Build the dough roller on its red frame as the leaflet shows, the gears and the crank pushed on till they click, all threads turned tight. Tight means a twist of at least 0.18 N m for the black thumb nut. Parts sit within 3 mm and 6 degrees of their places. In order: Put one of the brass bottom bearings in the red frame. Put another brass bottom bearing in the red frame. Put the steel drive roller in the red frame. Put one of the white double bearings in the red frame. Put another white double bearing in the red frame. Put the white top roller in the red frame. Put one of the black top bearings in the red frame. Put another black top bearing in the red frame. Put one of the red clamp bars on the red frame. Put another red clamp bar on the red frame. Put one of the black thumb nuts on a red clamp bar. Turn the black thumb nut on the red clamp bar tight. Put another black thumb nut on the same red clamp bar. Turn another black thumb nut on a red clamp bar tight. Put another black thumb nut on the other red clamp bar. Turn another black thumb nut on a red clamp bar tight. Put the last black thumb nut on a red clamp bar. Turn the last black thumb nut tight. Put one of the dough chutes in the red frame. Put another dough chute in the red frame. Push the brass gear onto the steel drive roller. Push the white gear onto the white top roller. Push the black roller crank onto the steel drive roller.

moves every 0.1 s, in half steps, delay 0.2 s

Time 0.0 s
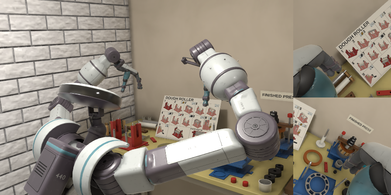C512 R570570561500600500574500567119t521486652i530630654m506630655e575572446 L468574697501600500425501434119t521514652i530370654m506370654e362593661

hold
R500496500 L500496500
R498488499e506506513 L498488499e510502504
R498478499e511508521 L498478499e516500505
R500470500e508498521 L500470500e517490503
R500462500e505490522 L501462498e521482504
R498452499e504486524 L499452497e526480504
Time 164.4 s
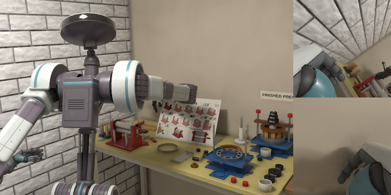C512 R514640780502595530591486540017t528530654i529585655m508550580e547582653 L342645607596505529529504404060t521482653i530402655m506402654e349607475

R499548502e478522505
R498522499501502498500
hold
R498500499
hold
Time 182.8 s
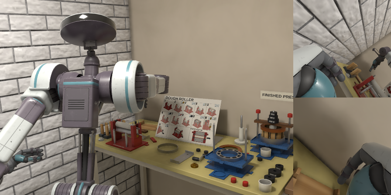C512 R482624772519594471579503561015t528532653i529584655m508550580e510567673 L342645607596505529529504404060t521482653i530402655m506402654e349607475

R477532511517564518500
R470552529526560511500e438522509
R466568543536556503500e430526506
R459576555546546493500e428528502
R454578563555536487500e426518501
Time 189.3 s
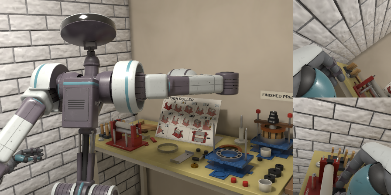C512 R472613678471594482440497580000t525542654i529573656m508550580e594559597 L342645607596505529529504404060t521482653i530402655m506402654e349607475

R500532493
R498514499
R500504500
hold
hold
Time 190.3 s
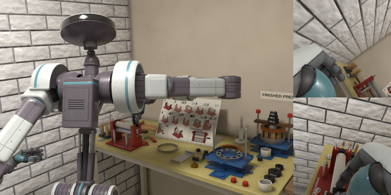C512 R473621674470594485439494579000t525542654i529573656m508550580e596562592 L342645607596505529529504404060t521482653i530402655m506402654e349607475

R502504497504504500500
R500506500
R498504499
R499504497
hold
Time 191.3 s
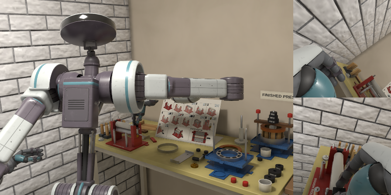C512 R474623673467593487442491581000t525543653i529574656m508550580e596562589 L342645607596505529529504404060t521482653i530402655m506402654e349607475

hold
hold
hold
hold
hold
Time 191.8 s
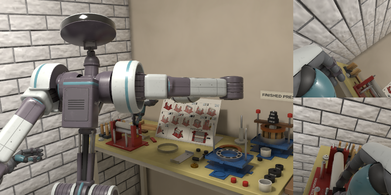C512 R473623673468594488442491581000t525544653i529574657m508550580e596562589 L342645607596505529529504404060t521482653i530402655m506402654e349607475

R501500498501500503500
R503500499500498514500
R504500500501498522500
R504502500
R503502499500500504500
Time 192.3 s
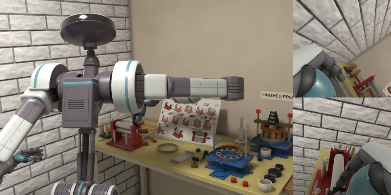C512 R473623673460591488443485581000t525544653i529574657m508550580e597563585 L342645607596505529529504404060t521482653i530402655m506402654e349607475

R500502500
R499504502
R500506500
R500508500
R500508500
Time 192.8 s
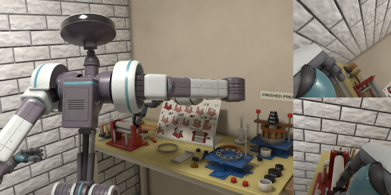C512 R474624673458590488443484581000t525544653i529574657m508550580e597564585 L342645607596505529529504404060t521482653i530402655m506402654e349607475

hold
R500502500
hold
hold
Rt503498501
Rt503496501i500490497
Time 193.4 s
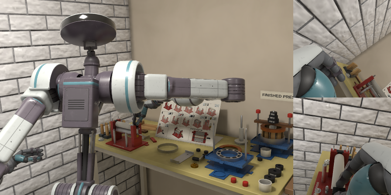C512 R474625673458590488443484581000t525544653i529574657m508550580e597564585 L342645607596505529529504404060t521482653i530402655m506402654e349607475

Rt501485503i499509502m500501503
Rt498468502i498536502m500502506
Rt496456498i495552498m501502508
Rt496460495i494544494m501504510
Rm500502506
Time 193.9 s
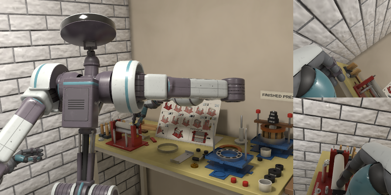C512 R474625673458590488443484581034t525518657i527595659m508551584e597564585 L342645607596505529529504404060t521482653i530402655m506402654e349607475

Rm500502504
hold
hold
hold
hold
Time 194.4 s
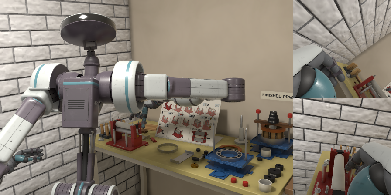C512 R474625673458590488443484581085t522486652i522629652m509554593e597564585 L342645607596505529529504404060t521482653i530402655m506402654e349607475

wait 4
R500498500t500502501i500498501
R500482500t499510502i499489502
R506464506501498498500t499513502i499485502
R527460533503486495500t500514501i500485501
R551470562504470490500t500510500i500489500
R564486579506454487500t500509499i500490499
R564504582509444485500t500509500i500490494
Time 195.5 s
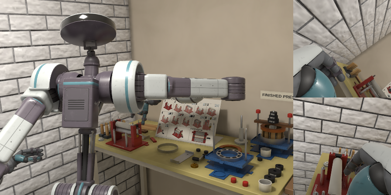C512 R478618678462591486437485576062t521501654i522612655m509554593e596562588 L342645607596505529529504404060t521482653i530402655m506402654e349607475

R556528572514440485500t500508497i501490489
R544550558517438484500t501510491i502491485
R531572541518438486500t502510485i503491487e464528574
R521586527520438487500t502509483i502491492e464530565
R512598515521438489500t501507489i501497497e464538555
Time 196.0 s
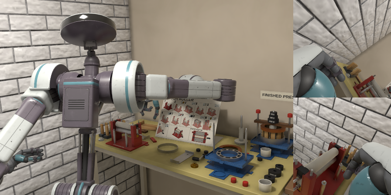C512 R494625696482597484406488531037t522517648i523595640m509554593e588569608 L342645607596505529529504404060t521482653i530402655m506402655e349607475

R506606506520440491500t500505494i500498499e464542546
R502604501518450494500t500503498i500497500e469540535
R501596498515462495500
R501568498509478496500t500501500i500498500
R498542499
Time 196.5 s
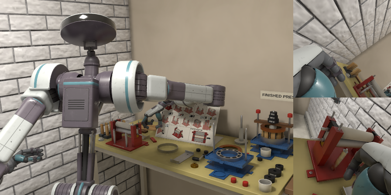C512 R497652700494600496403493478024t524527633i525587635m509554593e580580619 L342645607596505529529504404060t521482653i530402655m506402654e349607475

R500518500501498498500t501504500i501497499m500500499
Rt501501500i500500499m500500501
R500500500500500500500t500501500i500499500m500500501
Rt500501500i500502501
R500502500
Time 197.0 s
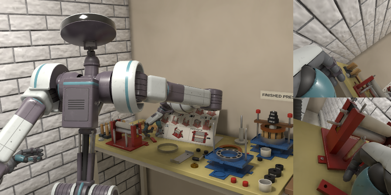C512 R497660700495600498404495471020t524529633i525585635m509554593e579583619 L342645607596505529529504404060t521482653i530402655m506402654e349607475

R500506500500502500500i500501500
R502514501500504500500
R502520501
R500520500500502500500
R500516500
R500512500
